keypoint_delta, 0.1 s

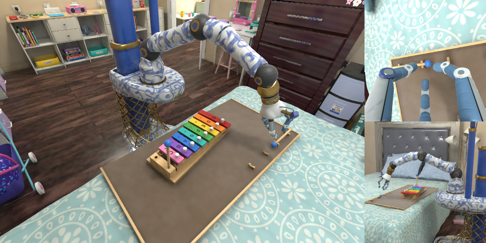R 394 482 529, 42 90 -12, -90 43 2, 38, tips 0 -27 147, 24 14 146, -23 13 147. Base. Camera 597, 1 64 77, 100 -1 0

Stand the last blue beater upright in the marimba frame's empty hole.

R523540503491507492480504503t500500500i500500500m500501500
